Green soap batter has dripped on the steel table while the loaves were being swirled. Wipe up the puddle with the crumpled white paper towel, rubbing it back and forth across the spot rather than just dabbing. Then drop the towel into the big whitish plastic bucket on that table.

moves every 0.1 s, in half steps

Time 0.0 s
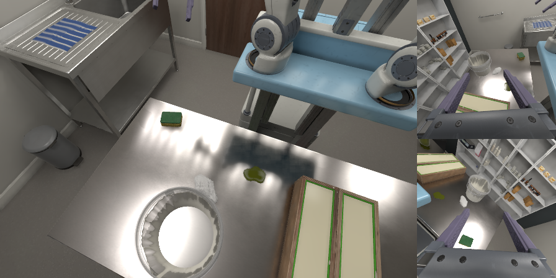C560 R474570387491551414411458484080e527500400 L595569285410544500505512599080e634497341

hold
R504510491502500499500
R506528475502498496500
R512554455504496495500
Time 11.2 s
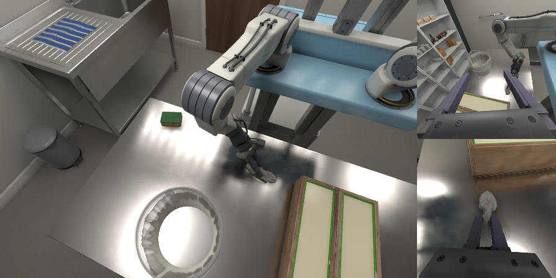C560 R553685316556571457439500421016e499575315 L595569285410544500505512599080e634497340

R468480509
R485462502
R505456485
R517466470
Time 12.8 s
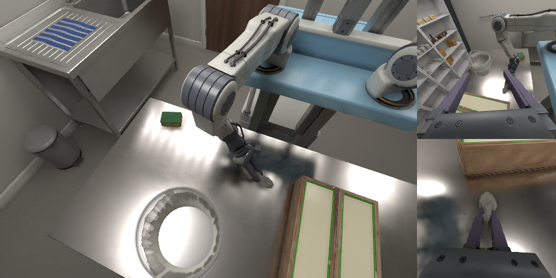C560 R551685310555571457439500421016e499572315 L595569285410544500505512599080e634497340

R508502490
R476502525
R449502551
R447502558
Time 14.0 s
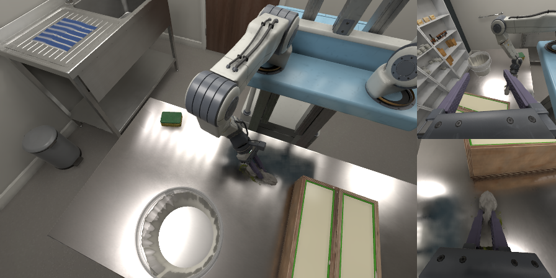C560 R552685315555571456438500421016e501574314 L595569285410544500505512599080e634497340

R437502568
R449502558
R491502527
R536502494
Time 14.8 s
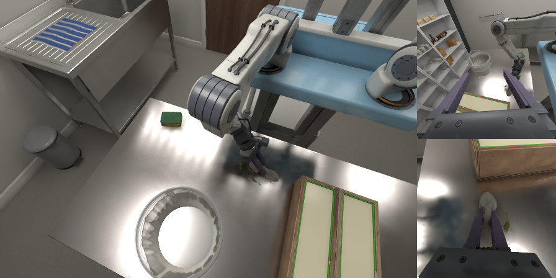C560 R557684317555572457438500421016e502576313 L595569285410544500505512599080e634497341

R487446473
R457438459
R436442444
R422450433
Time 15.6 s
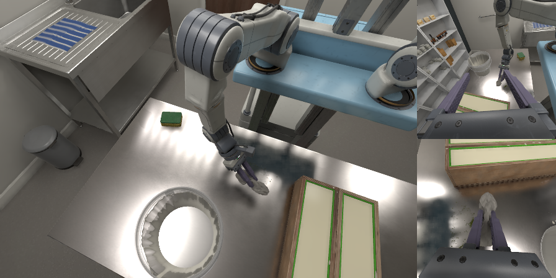C560 R538668299555571457439500421016e499550321 L595569285410544500505512599080e634497340

R471486476
hold
hold
R499500498
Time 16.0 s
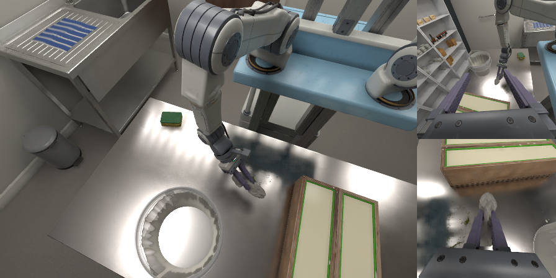C560 R535667297555571457439500421016e499548323 L595569285410544500505512599080e634497340

hold
hold
R509510511
R519524523
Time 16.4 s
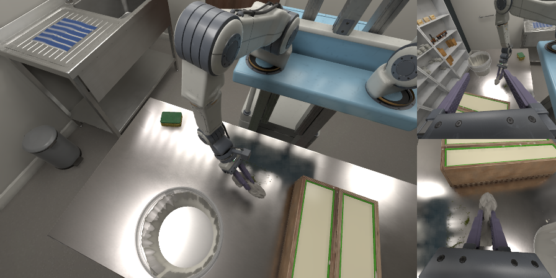C560 R536667297555571457439500421016e499548323 L595569285410544500505512599080e634497341

R533542541
R542556551
R544566555
R541570550
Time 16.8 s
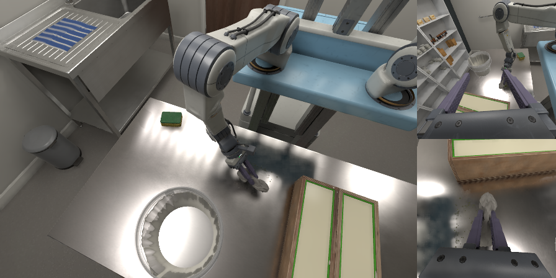C560 R542676305555571457439500421016e497558320 L595569285410544500505512599080e634497341

R529564534
R513552520
R495532515
R481516519
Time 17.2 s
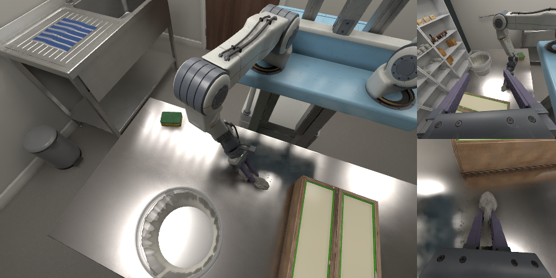C560 R545685310556571457439500421016e495570318 L595569285410544500505512599080e634497341

R473506524
R473504524
R491504508
R515504490
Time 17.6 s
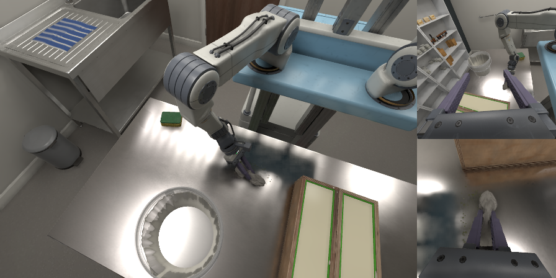C560 R542685313555571456438500421016e490571323 L595569285410544500505512599080e634497340

R534502476
R539502473
R521502489
R495502508
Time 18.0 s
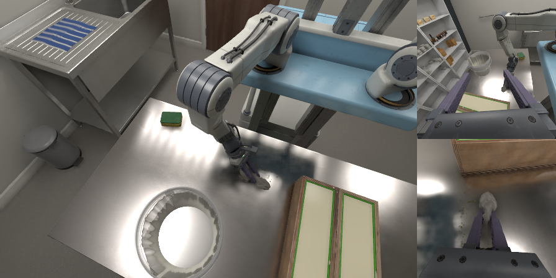C560 R546685309555571457439500421016e497571317 L595569285410544500505512599080e634497340

R477502524
R471498528
R476480525
R481462519
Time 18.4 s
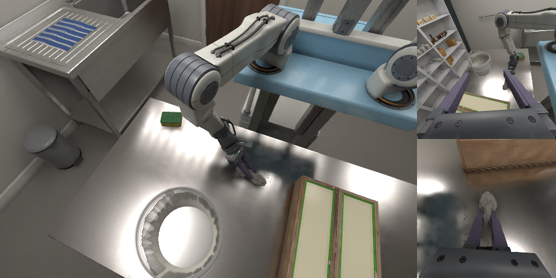C560 R542684313555571457438500421016e491570322 L595569285410544500505512599080e634497340

R476456522
R467464533
R457486544
R455508545
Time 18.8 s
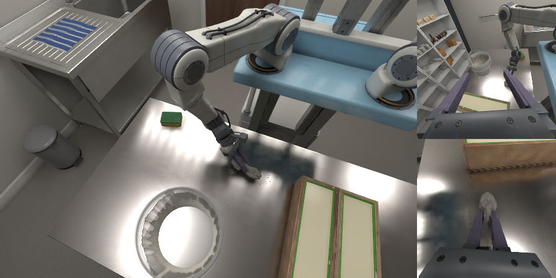C560 R537679319555571457438500421016e485564330 L595569285410544500505512599080e634497340

R468532532
R485546517
R491538513
R490522514
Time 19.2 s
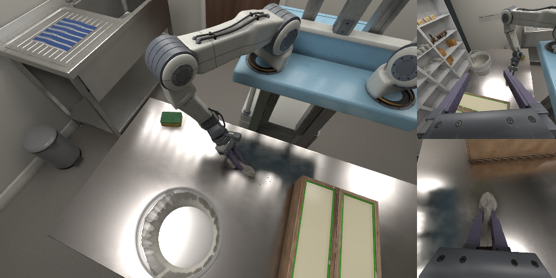C560 R534685322556571457439500421016e479570336 L595569285410544500505512599080e634497340

R484508520
R487504520
R500504512
R517504501
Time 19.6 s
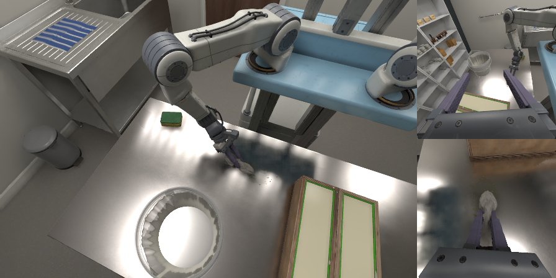C560 R532685325555571456438500421016e476571340 L595569285410544500505512599080e634497340

R531502492
R536498489
R530480491
R518464498
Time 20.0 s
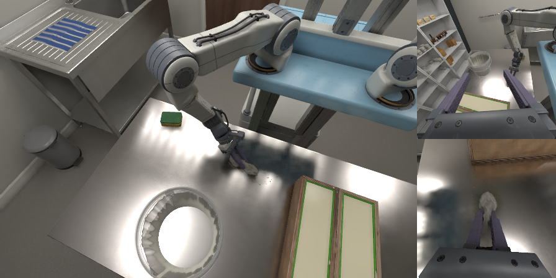C560 R537684323555571457439500421016e479571335 L595569285410544500505512599080e634497341

R507464519
R504480536
R503512534
R504536517
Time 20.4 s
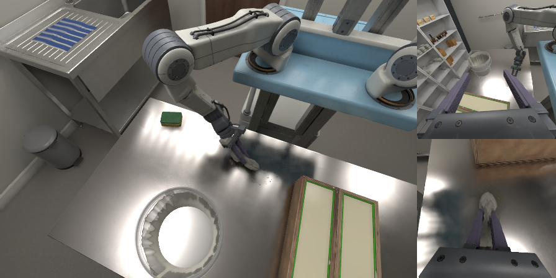C560 R537681328555571457438500421016e477569339 L595569285410544500505512599080e634497341

R512536500
R520522487
R529508482
R529504482
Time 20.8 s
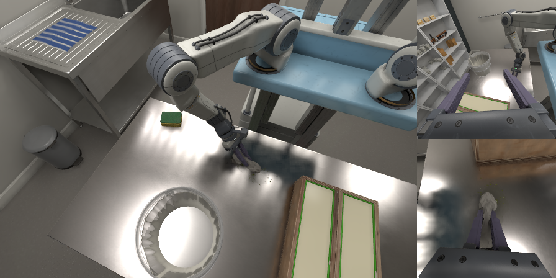C560 R541685326555571457439500421016e479574335 L595569285410544500505512599080e634497340

R513504494
R494502509
R478502521
R475502523
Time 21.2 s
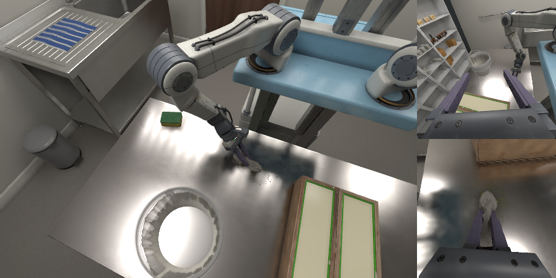C560 R541685327555571457439500421016e478574336 L595569285410544500505512599080e634497340

R493502511
R516502492
R537504479
R545500474
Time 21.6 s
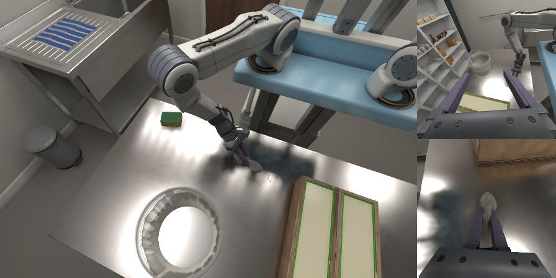C560 R542685326555571457439500421016e479575335 L595569285410544500505512599080e634497340

R534484479
R516464480
R496446464
R482438445
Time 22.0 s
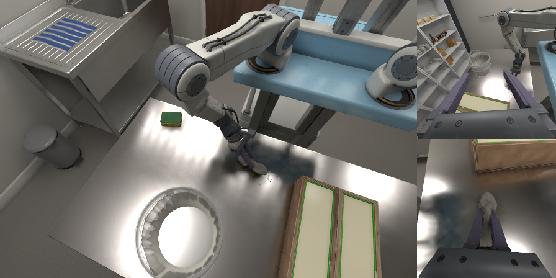C560 R545679322555571457438500421016e485570328 L595569285410544500505512599080e634497341

R473442420
R466448405
R464454402
R466460405
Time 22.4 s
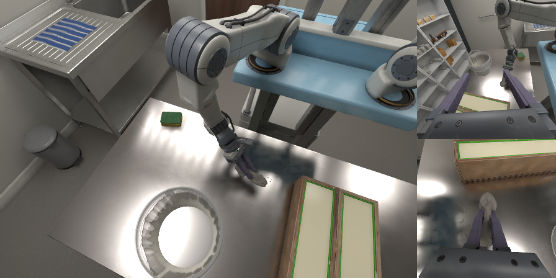C560 R539671307555572457439500421016e494555324 L595569285410544500505512599080e634497341

R472468423
R480476442
R487486465
hold
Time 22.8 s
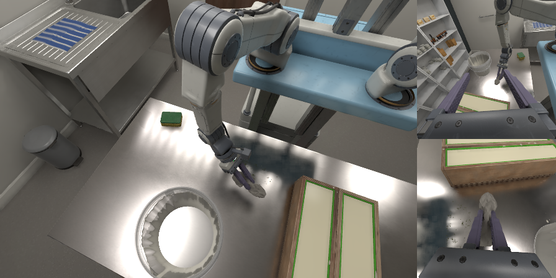C560 R536667298555571457439500421016e499548323 L595569285410544500505512599080e634497341

hold
hold
hold
R489478493499506498500
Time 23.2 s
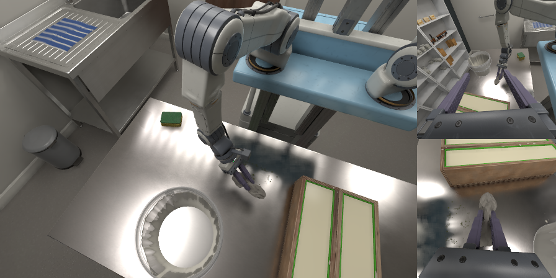C560 R536667297555571457438500421016e499548323 L595569285410544500505512599080e634497340

R478454483499512498500
R461420472497520499500
R451400464497524499500
R442386457496530498500
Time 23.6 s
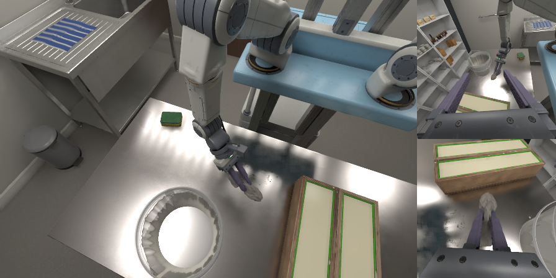C560 R530656293551571451431499427016e500538328 L595569285410544500505512599080e634497340

R433384450495532496500
R424388444495536496500
R415398438496536498500
R405414432496538498500
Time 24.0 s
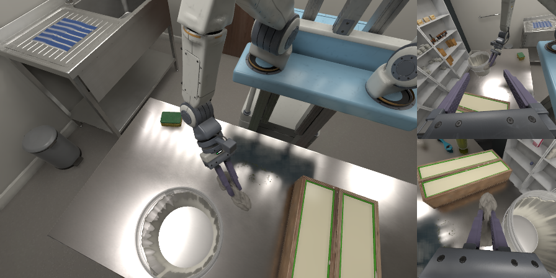C560 R516635283540568439417499444016e505523338 L595569285410543500505512599080e634497340

R395432427495540496500
R386456421493540497500
R383478416493540497500
R385504419494542499500
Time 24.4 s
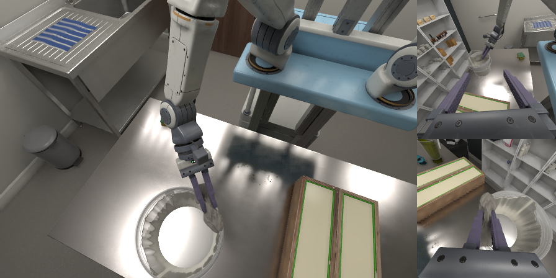C560 R497628269526566429406500465016e505521340 L595569285410544500505512599080e634497340

R393524425496540498500
R409546439497528499500
R428562451497516499500
R451568467
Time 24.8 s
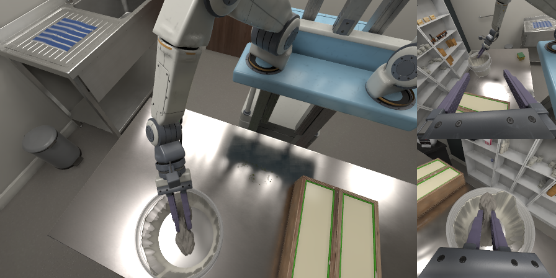C560 R482636259516564425402500480016e499531335 L595569285410544500505512599080e634497341

R471562480
R487542491
hold
hold
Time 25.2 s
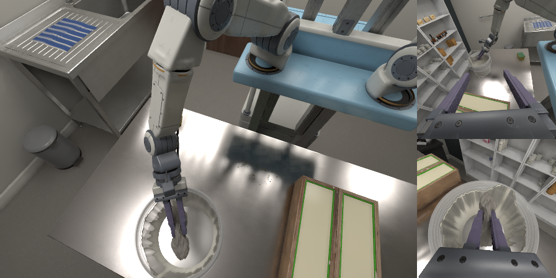C560 R479643258515564425402500480016e496538332 L595569285410544500505512599080e634497341

hold
hold
R500500500500500500540
R500500500500500500540
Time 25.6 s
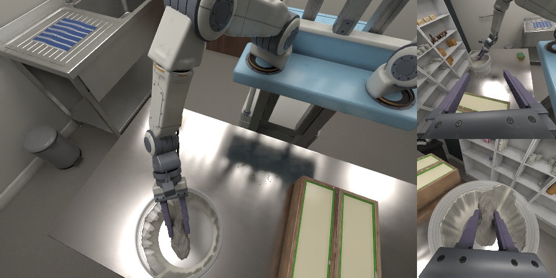C560 R480643257515564425402500480047e496538332 L595569285410544500505512599080e634497340

R500500500500500500540
R501500502500500500524
hold
hold
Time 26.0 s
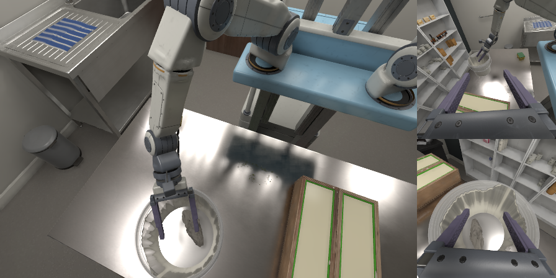C560 R480643258515564425402500480080e496538332 L595569285410544500505512599080e634497340

R500490504
R497476514
R494456528
R490438544
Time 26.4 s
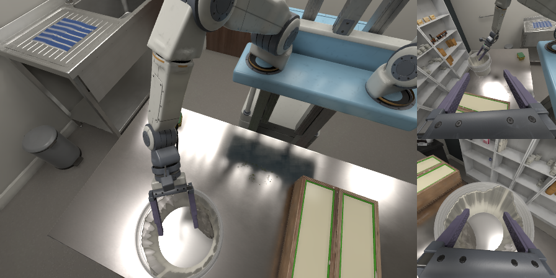C560 R479638260515564425402500480080e496535334 L595569285410544500505512599080e634497340

R488426560
R486420571
R483424577
R484430579
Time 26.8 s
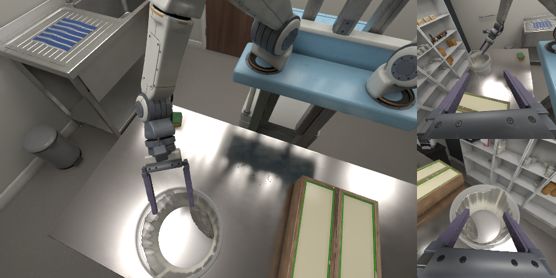C560 R477627270515564425402500481080e498524344 L595569285410544500505512599080e634497340

R487442572
R490456559
R491472539
R496486519
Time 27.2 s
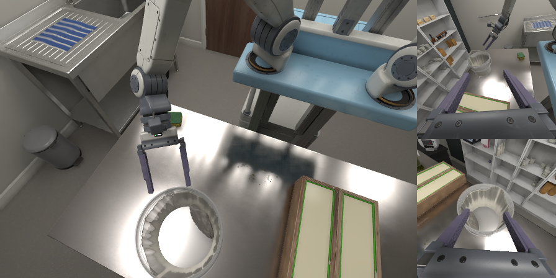C560 R475619281515564425402500480080e500517352 L595569285410544500505512599080e634497340

hold
hold
hold
hold
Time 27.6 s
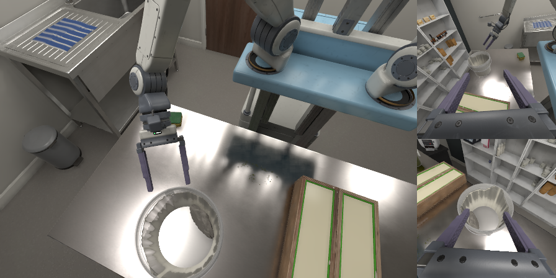C560 R475618282515564425402500480080e500517353 L595569285410544500505512599080e634497340

hold
hold
hold
hold
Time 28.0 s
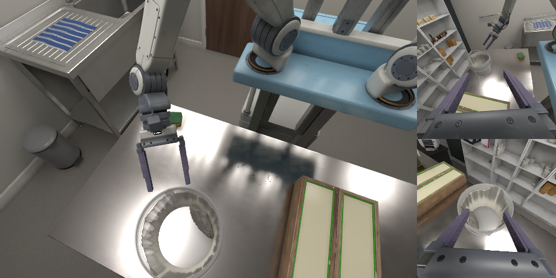C560 R475618282515564425402500480080e500517353 L595569285410544500505512599080e634497341

hold
hold
hold
hold
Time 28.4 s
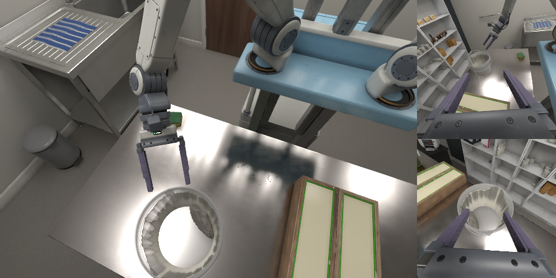C560 R475618282515564425402500480080e500517353 L595569285410544500505512599080e634497341

hold
hold
hold
hold
